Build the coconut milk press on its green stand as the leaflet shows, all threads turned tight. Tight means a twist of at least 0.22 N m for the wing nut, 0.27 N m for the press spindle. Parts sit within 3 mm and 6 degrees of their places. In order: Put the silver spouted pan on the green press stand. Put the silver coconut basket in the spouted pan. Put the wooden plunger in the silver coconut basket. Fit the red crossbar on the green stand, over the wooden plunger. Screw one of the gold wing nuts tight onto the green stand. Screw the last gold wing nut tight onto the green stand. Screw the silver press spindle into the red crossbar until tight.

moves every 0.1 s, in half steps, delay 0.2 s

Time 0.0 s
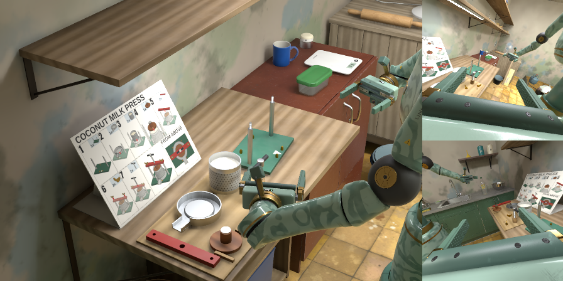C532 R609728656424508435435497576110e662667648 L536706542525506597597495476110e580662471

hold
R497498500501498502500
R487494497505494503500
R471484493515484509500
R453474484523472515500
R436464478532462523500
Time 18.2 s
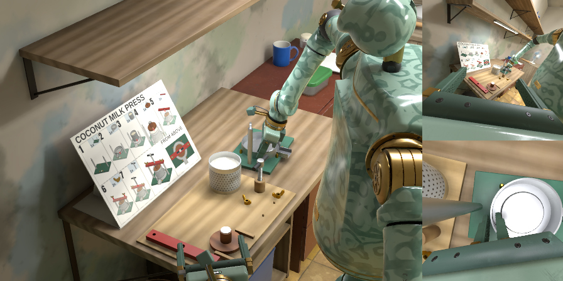C532 R538786673468594506510497599015e589670668 L497707482490506599599495511110e573710410

R500448494501506502508
R497448484503516503500
R494460475506528506506
R489466472509534508500
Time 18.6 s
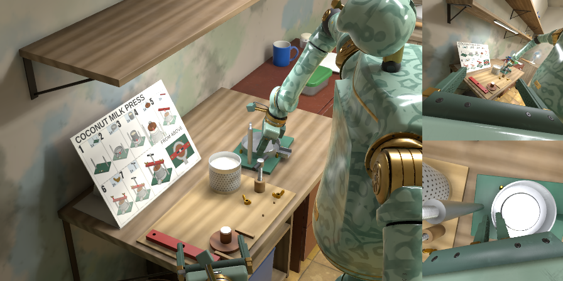C532 R537779672467594508514497599023e594665669 L497707482490506599599495511110e573710410

R489468472510534509507
R490470472508534510500
R492470471508536510507
R492470471507536508500
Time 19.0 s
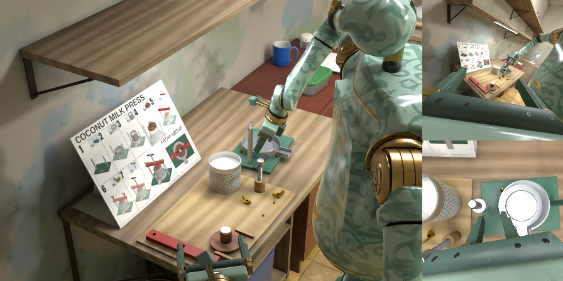C532 R535771666465591522538492592036e595663669 L497707482490506599599495511110e573710410

R492470471507536508507
R490470472509536508500
R490470472510534509507
R492472471510534509500
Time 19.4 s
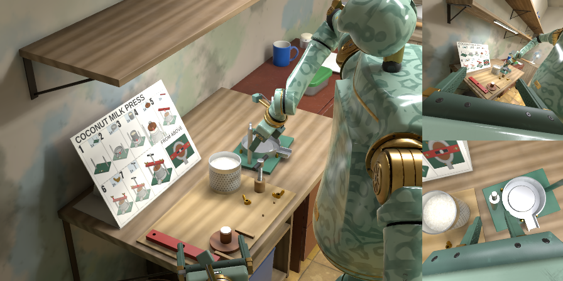C532 R533765660467587537562491578050e592665669 L497707482490506599599495511110e573710410

R490474472509536508508
R488476470509536508500
R484478472509534508509e442526490
R479480469510534509500
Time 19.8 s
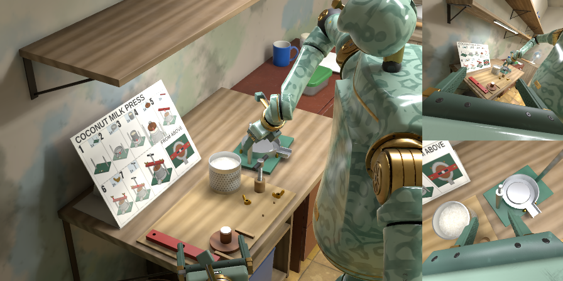C532 R531759653473582550580491559065e584671668 L497707482490506599599495511110e573710410

R475484468510534509512
R470494466509534508500
R459502465509534508515
R441516463509534508500
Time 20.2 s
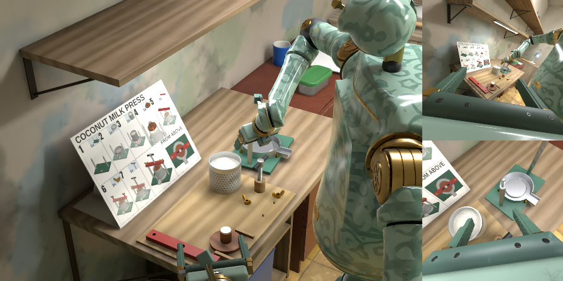C532 R526755646481577561593494536086e569678663 L497707482490507599599495511110e573710410

R428530463509532508509
R435530469506526506500
R452524476504518505500
R477512487501508504500
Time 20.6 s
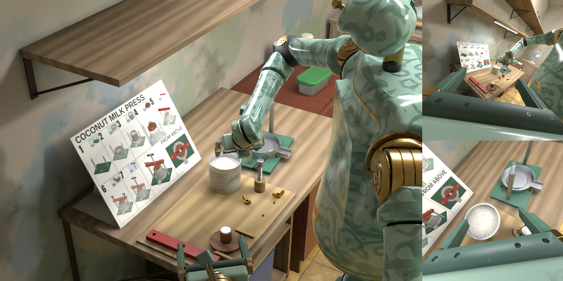C532 R513760638493572569599498512110e550687652 L497707482489507599599495511110e573710410

R494504496
hold
hold
R500518513
